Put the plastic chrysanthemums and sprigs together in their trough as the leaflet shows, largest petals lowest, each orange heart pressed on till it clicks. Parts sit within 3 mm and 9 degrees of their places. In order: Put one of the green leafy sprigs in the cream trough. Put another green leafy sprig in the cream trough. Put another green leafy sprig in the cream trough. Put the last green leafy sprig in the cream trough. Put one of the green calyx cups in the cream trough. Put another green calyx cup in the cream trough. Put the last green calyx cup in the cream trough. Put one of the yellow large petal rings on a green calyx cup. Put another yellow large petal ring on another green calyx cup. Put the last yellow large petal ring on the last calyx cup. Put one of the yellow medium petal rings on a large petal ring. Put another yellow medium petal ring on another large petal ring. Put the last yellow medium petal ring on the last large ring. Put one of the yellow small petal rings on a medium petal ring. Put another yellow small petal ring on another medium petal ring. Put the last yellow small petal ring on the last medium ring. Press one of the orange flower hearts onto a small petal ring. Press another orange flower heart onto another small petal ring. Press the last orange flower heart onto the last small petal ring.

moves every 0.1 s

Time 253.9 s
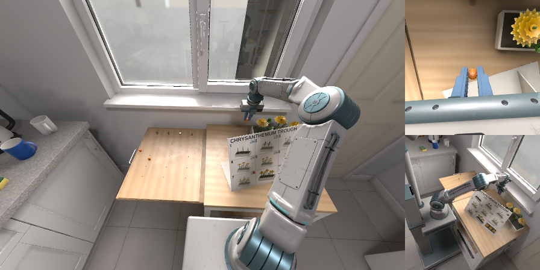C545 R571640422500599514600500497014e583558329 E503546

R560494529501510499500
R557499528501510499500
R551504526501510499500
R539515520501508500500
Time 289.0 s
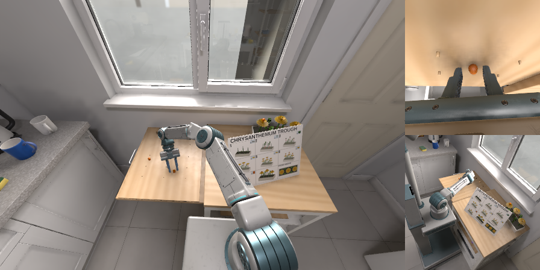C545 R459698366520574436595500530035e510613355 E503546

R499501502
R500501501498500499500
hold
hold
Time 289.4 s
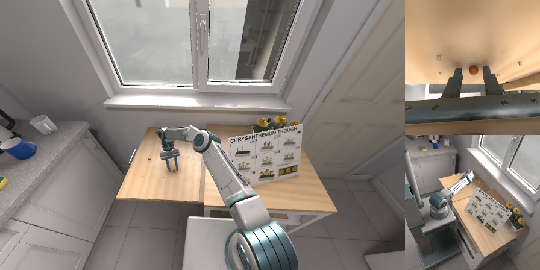C545 R459698367521571433595500530035e507618354 E503546

R501500500
R501500500500500500497
hold
hold
hold
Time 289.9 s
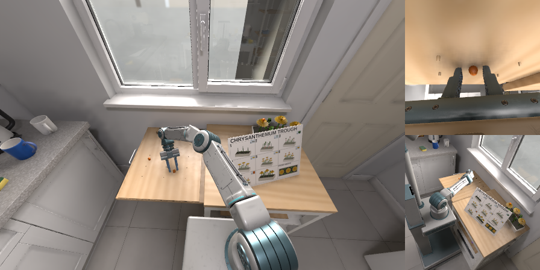C545 R459698367521571433595500530035e507618354 E503546

hold
hold
R500500500500500500497
hold
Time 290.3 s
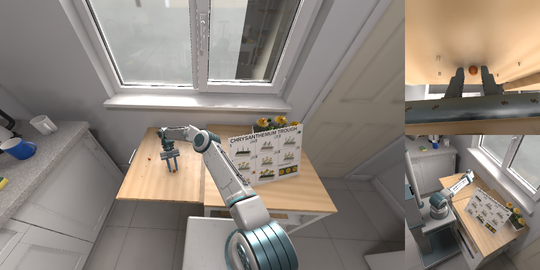C545 R459698367521571433595500530029e507618354 E503546

R500500500500500500497
hold
R500500500500500500497
hold
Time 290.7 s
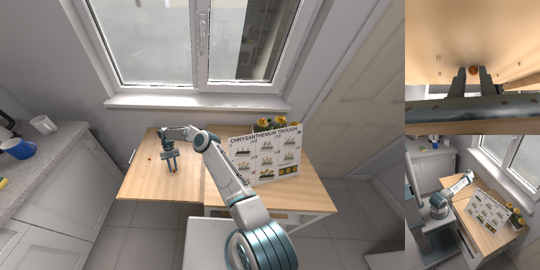C545 R459698367521571433595500530023e507618354 E503546

R500500500500500500497
hold
R500499500500500500497
hold
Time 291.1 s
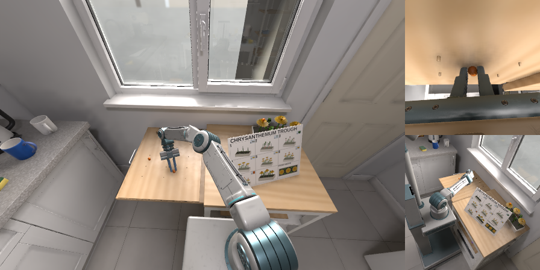C545 R459698367521571433595500530017e507618354 E503546

R501500500500500500497
hold
R500500500500500500497
hold
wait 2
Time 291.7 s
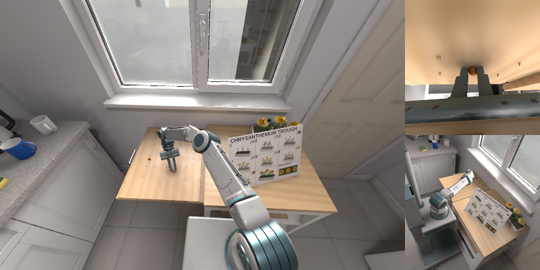C545 R459698367521571433595500530015e507618354 E503546

R500496499
R501494500
R501494502503501501500
R501496505505503502500
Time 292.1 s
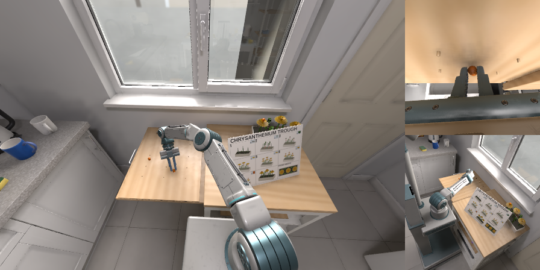C545 R459696367520573435596500529015e508615355 E503546

R501497509509505503500e518482505
R501497512512506503500e520479505
R502497514514507503500
R502497515516507504500
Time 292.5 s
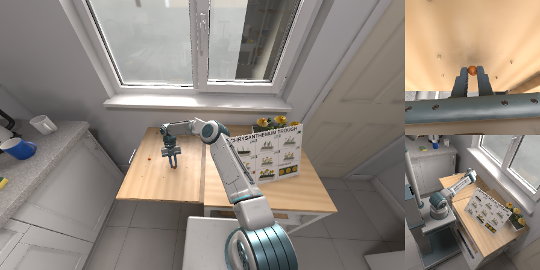C545 R459695372511584447598500520015e516607356 E503546

R502498516517507503500
R502498516516508503500
R501499516516508502500
R502498516517508502500
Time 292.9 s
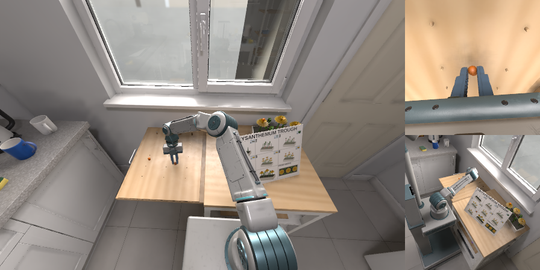C545 R460694379503595468600500510015e521595356 E503546

R502498516517508501500
R502499517517508501500
R501500517517507501500
R501500516517507500500e494479491
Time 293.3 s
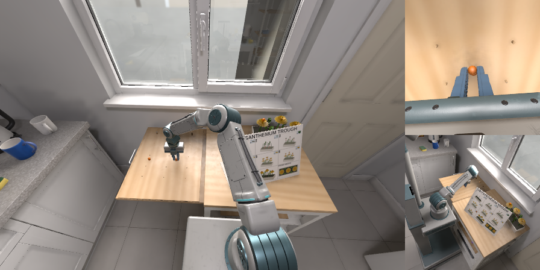C545 R460694386500600492600500498015e522585353 E503546

R502500516517508499500e490481490
R501500516517508499500
R501500517517508498500
R501500516516508498500
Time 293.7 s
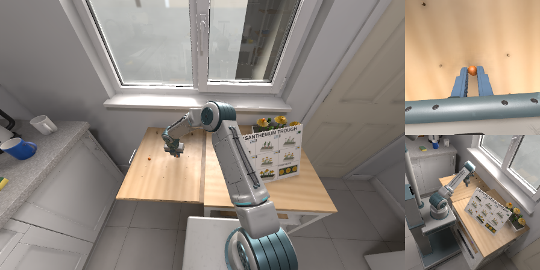C545 R461695393502599516599500487015e516577348 E503546

R502500516516508497500
R502500517517508497500
R501501516517507496500
R501502516516508496500
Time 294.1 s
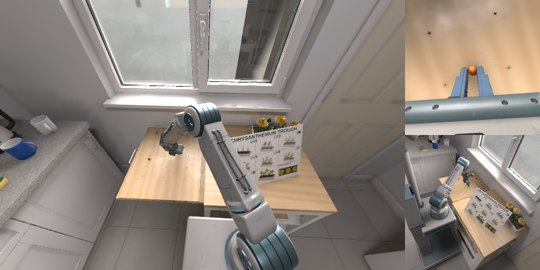C545 R461695400510592538597500476015e503574341 E503546

R502502517516508495500e466507484
R501501517516508495500
R501502515516507495500
R501502514514506495500
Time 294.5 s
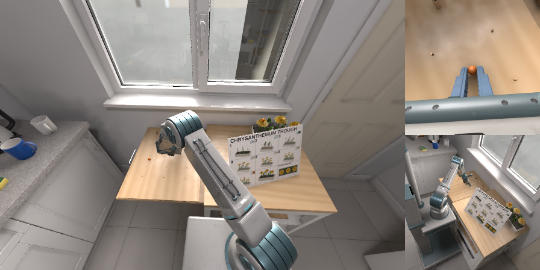C545 R462696406520580556594500466015e489578334 E503546

R501502511511505496500
R501502508507504497500
R500501503504502498500
hold
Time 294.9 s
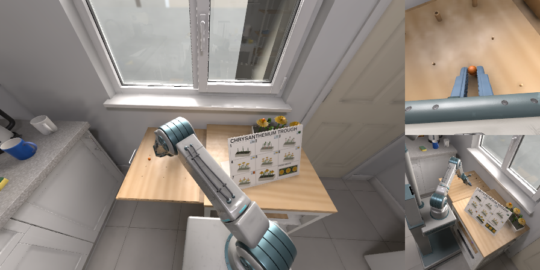C545 R462697409526574562592500461015e483583332 E503546

hold
hold
R500501500
R500503500
R501505500
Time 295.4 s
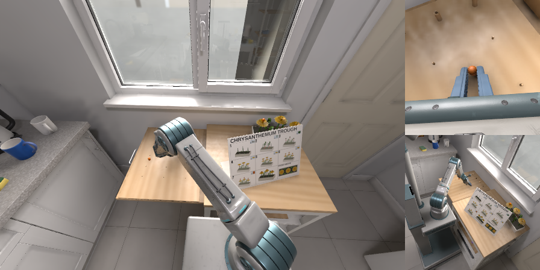C545 R462697409526574562592500461015e483584332 E503546

R501504500500500500519
R500502500
R500500500
hold
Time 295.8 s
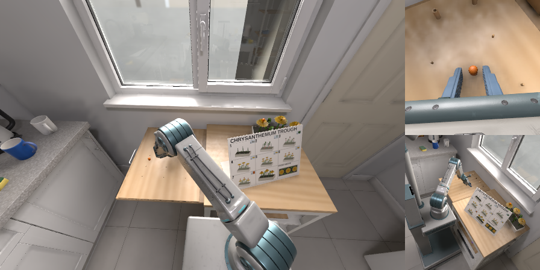C545 R462699409526574562592500461034e482584332 E503546

hold
hold
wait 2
R501499501497500501500
R502498503494500503500
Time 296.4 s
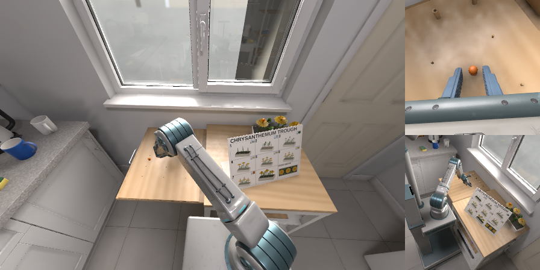C545 R462698409526575561592500461034e483584333 E503546

R503497504492500503500
R503498504493500503500
R501498503495500503500
R501499502497500502500
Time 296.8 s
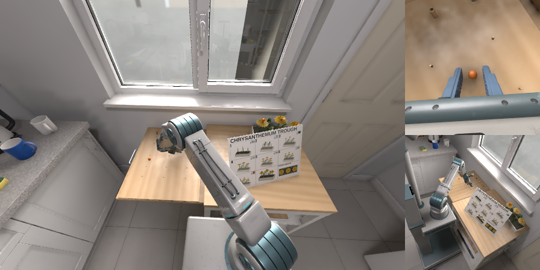C545 R463698411523581554592500461034e490582337 E503546

hold
hold
hold
R500500500500500500497
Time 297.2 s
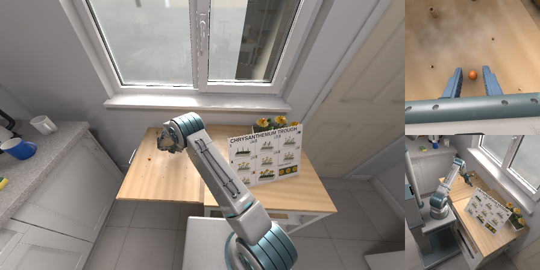C545 R463697411522582552592500461034e491582337 E503546

hold
R500500500500500500497
hold
R500500500500500500497
